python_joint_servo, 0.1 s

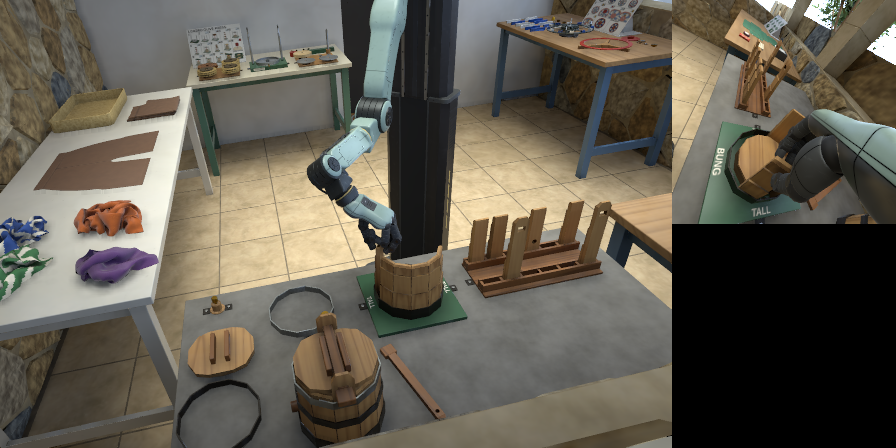R joints -10 22 72 39 -97 -93, 545 215 171, -1 4 -100, -28 96 4, 22, tips 19 36 149, 30 77 150, 8 77 150, -13 49 76. Torso joints 830. Base. Camera 1407 756 935, -65 -52 -56, -58 81 -8
arm.servo_j([-0.176, 0.381, 1.249, 0.689, -1.686, -1.616])
arm.gripper.move(0.022)
arm.move_thumb(0.019, 0.036, 0.149)
arm.move_index(0.030, 0.077, 0.150)
arm.move_middle(0.008, 0.077, 0.150)
arm.move_ring(-0.013, 0.049, 0.076)
torso.move(0.830)
base.move(0.000, 0.000, 0.000)

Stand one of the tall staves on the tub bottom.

arm.move_thumb(0.020, 0.036, 0.148)
arm.move_index(0.030, 0.076, 0.150)
arm.move_middle(0.008, 0.076, 0.150)
arm.move_ring(-0.013, 0.049, 0.079)
